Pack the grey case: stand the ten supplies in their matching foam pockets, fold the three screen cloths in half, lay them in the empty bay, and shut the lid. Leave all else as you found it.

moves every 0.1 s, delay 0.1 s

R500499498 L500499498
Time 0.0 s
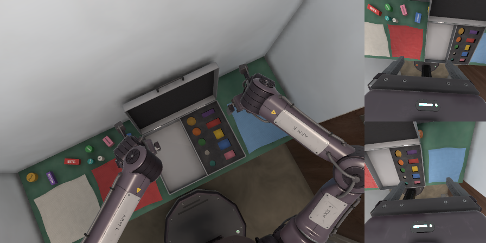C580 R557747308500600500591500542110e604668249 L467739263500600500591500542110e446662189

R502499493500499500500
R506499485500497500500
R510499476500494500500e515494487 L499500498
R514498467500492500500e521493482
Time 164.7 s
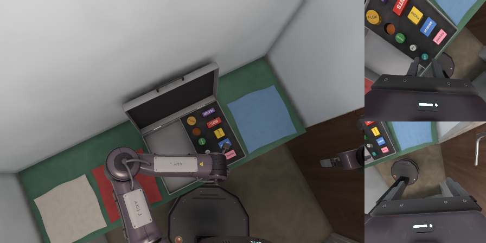C580 R627727259500600500597500523110e653644188 L535794259511598517585500447033e458699253

R499499499 B501501515
B502501526
B503502536
B504502546
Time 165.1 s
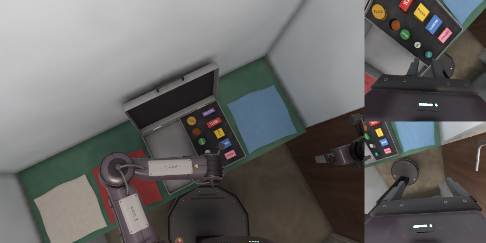C580 R621727264500600500596500529110e652644194 L529794259510598518588500452033e454699249

B504503554
B504503561
B505504566
B505504571
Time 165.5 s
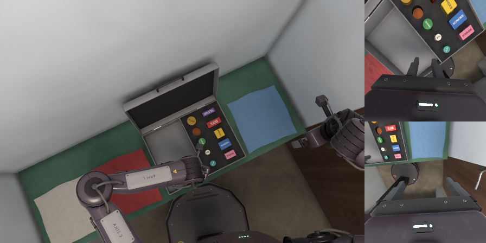C580 R601727278500600500589500545110e644644213 L511794257507598519595500468033e440699236

B505504575
B505504577
B506504578
B506504577
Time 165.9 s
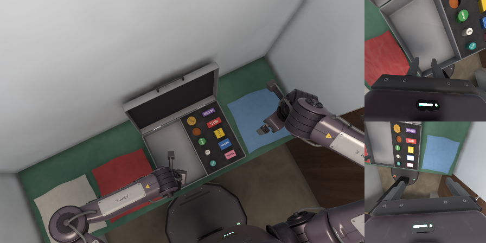C580 R571727291500600500577500564110e629644237 L489794250502598520600500491033e425699213

B505504576
B505504572
B505503567
B504503562
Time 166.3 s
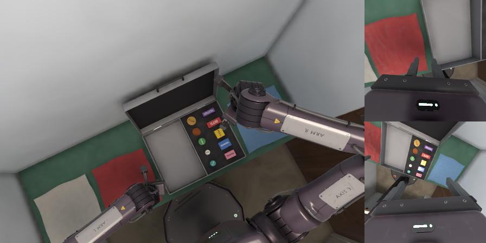C580 R540727297500600500560500580110e608644257 L469794238497598520599500514033e415699187

B503503554
B503503546
B503502537
B502501528
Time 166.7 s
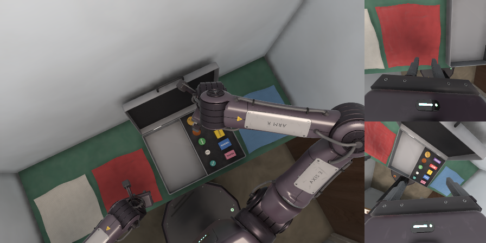C580 R517727296500600500546500589110e590644269 L457794227494598520596500530033e412699167

B501500518
hold
hold
hold
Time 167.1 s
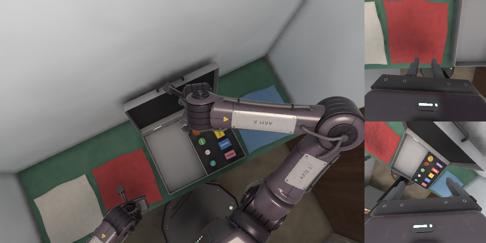C580 R511727296500600500542500591110e583644272 L454794223493598520594500534033e412699159

hold
hold
hold
R507504501501498502497
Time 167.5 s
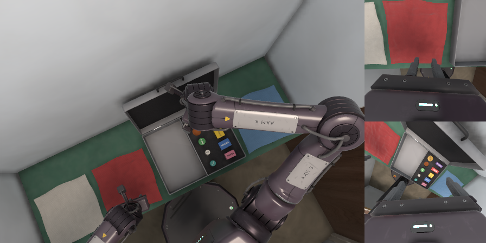C580 R512727296500600500542500591110e583644272 L454794224493598519594500534033e412699160

R515510505501497504492e518510499
R522516508501495506500e525513496
R526520510502494507487e530514492
R528522510503493507500e532519491
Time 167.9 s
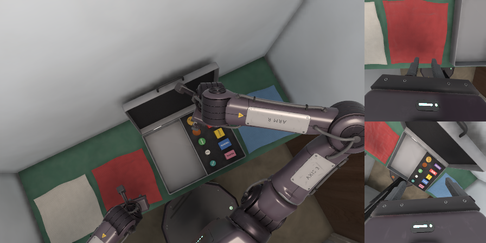C580 R519732299493600501537502593099e591648271 L454794223493598520594500534033e412699160

R527521510503493507495e531522490
R527521510502493507500e528519487
R527522510502493507495e524512483
R528522510502494507500e519506480
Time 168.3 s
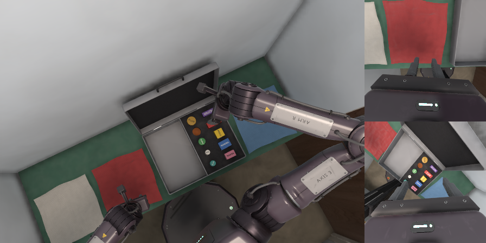C580 R530742304481598503526502597087e606657265 L454794224493598520594500534033e412699160

R528522510502494507495e514502481
R527522511502493507500
R525523511502493507494
R522525513502493507500
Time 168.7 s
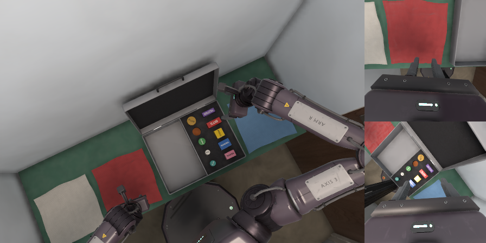C580 R542753309470595503515502599077e613659257 L454794223493598520594500534033e412699160

R519527514502493508495
R516528515501493509500
R512529516501493509495
R508530516500493509500
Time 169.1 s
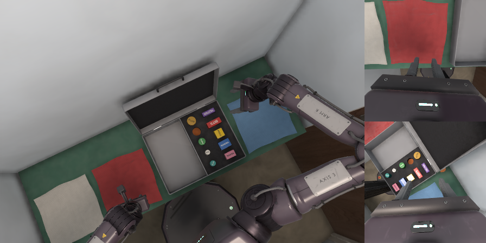C580 R550765317458591501504501600066e615662257 L454794223493598520594500534033e412699160

R505530517499493509495
R503530517500493508500
R502530517500494508495
R502530517500494509500
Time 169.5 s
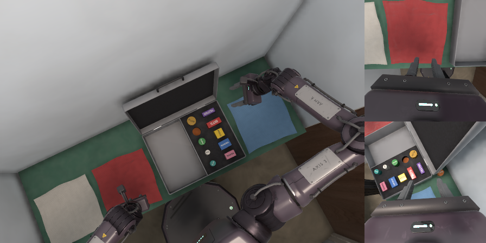C580 R552779325446584495493502600056e613672267 L454794224493598519594500534033e411699160

R502530517500493509494
R501530517500493509500
R499530516499493509500
R497531516500494507500
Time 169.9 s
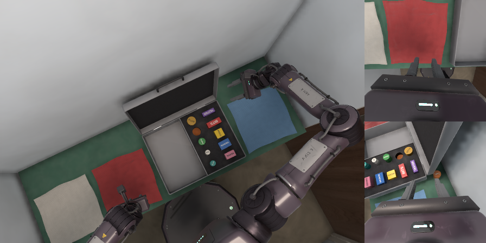C580 R553793333436575487482501598050e608685278 L454794223493598520594500534033e411699159

R495532515500497504500
R492529511
R491524508
R492518505
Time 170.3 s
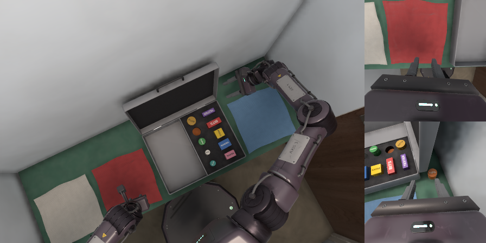C580 R550807339432571483477501597050e600702285 L454794224493598519594500534033e411699159

R493513503
R496506501
R499501499
hold
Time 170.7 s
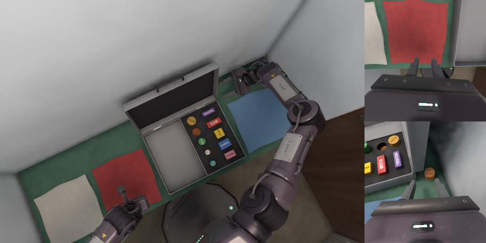C580 R548812341432572484477500597050e595709287 L454794223493598519594500534033e411699159

hold
hold
R499500499
R498502500
R498503500
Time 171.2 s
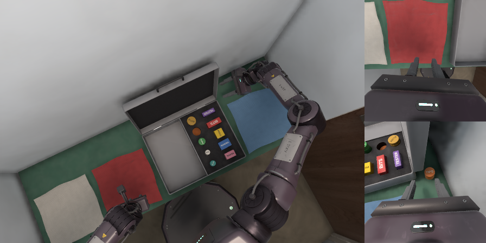C580 R548812341432572484477500597050e595709287 L454794223493598519594500534033e411699159

R498503500
R498503500
R497503499
R497503499501500500500
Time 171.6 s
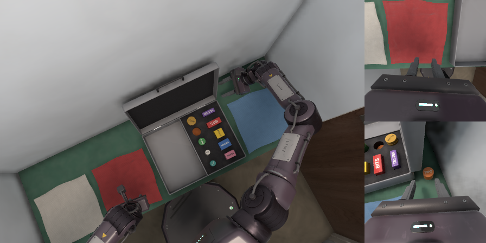C580 R547814342432572484477500597050e593711288 L454794224493598519594500534033e411699159

R498503500
R498503500
R497504500
R497504500
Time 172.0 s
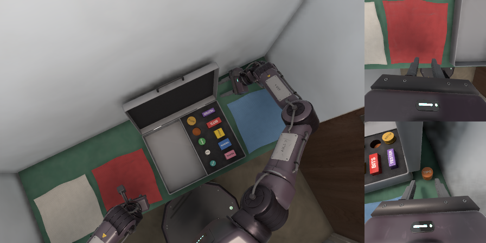C580 R545816343432572485477499597050e592713288 L454794223493598519594500534033e411699159

R497503501
R497503500
R497503499
R497503499
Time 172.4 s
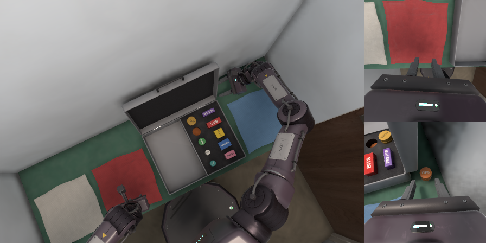C580 R544818344432572485477500597050e590715289 L454794224493598519594500534033e411699159

R497503499
R496502498
R496502498
R496502498
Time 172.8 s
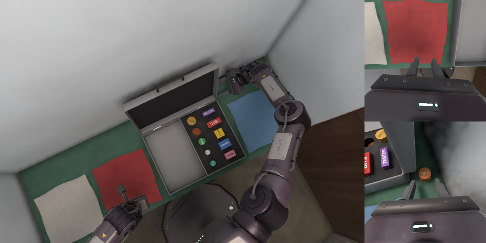C580 R542820344432572485477500597050e588717289 L454794223493598519594500534033e411699159

R496502497
R495501497
R495501497
R495501497
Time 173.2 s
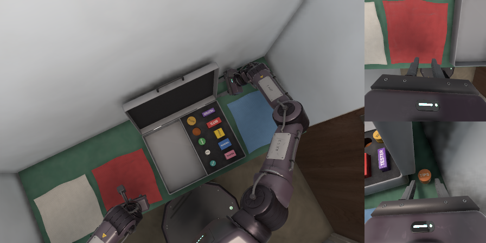C580 R540821344432572485477500597050e587718289 L454794223493598519594500534033e411699159

R495501497
R495500497
R495500497
R495500497
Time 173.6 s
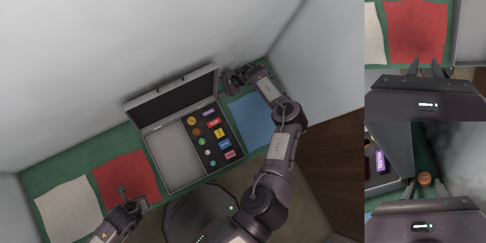C580 R538822343432572485477500597050e586719289 L454794223493598519594500534033e411699159

R496499497
R496499497
hold
hold
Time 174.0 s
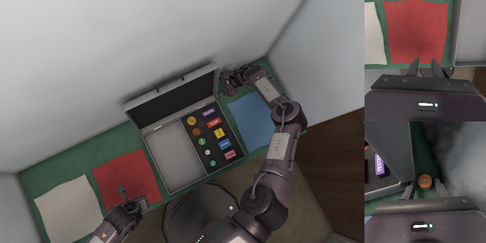C580 R536823343432572485477500597050e586719289 L454794223493598519594500534033e411699159

R500499499500500500496
hold
hold
hold
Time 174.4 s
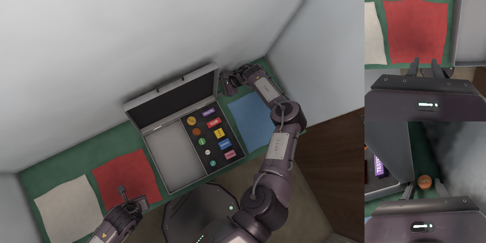C580 R536823343432572485477500597050e586719289 L454794223493598519594500534033e411699159

R500498498500500500496
hold
R501499498500500500496
hold
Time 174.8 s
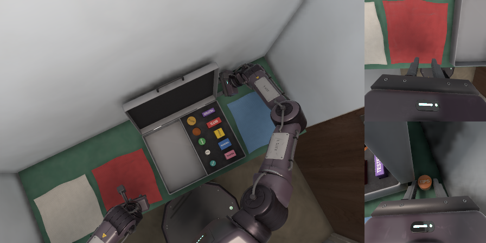C580 R536823343432572484477500597042e586719289 L454794223493598519594500534033e411699159

R500499498501500500496
hold
R500498498500500500496
hold
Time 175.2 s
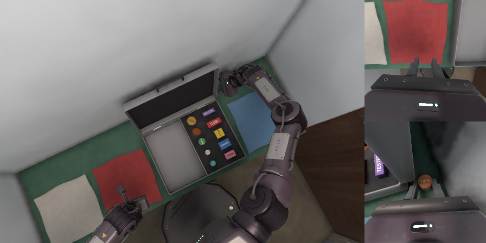C580 R536823342432572485477499597035e586719289 L454794223493598519594500534033e411699159

R500499499500500500496
hold
hold
R501497498
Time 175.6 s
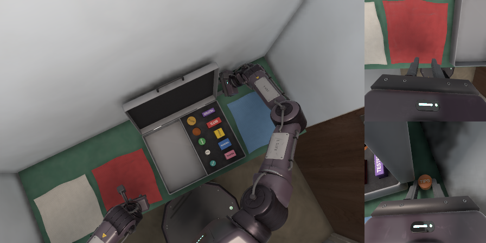C580 R536823343432572484477500597034e586719289 L454794223493598519594500534033e411699159

R503496499
R507495500
R509494500
R511493500
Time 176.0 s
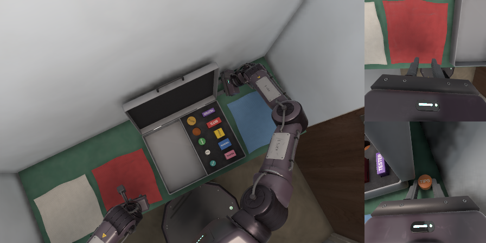C580 R538822343432572485477500597034e587718289 L454794224493598519594500534033e411699159

R512492501
R513490501
R513486501
R510483499
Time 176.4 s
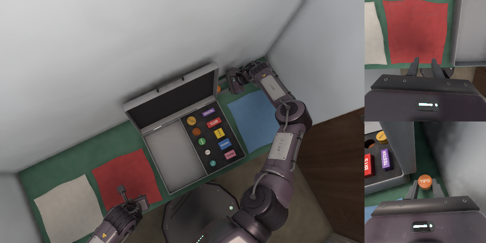C580 R543818344432572485477500597034e589716289 L454794224493598519594500534033e411699159

R506481496
R506475493
R508470491
R509470487500499500500
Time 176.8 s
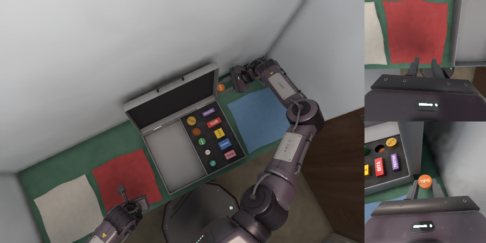C580 R546809343432572485477499597034e595709288 L454794224493598519594500534033e411699159

R508473481
R506478475500497500500
R505484469500495500500
R503489466500495501500
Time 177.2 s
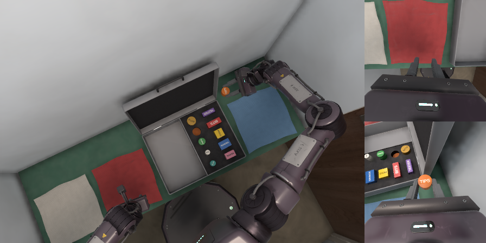C580 R549798334433572483474499597034e603696283 L454794223493598519594500534033e411699159

R500492466500495501500
R495494466499496500500
R489496468499497500500
R482498472500498500500e505497495
